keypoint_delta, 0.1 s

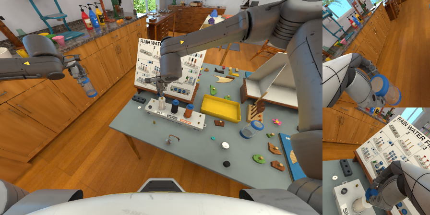R -3 410 455, -1 100 1, -18 -1 98, 14, tips 16 34 135, 26 64 136, 7 65 135, -11 45 61. L -439 369 505, 0 100 0, 34 0 -94, 51, tips 13 -16 134, 26 -84 136, 7 -82 135, -11 -47 60. Base. Head 0 50. Camera 594, 0 77 64, 100 0 0

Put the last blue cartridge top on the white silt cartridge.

R509514502498500512503500484t501508498i499493498m500498499r500501500 L499500500496501515506500486t498483497i499510498m500507498r500501500 B500500500
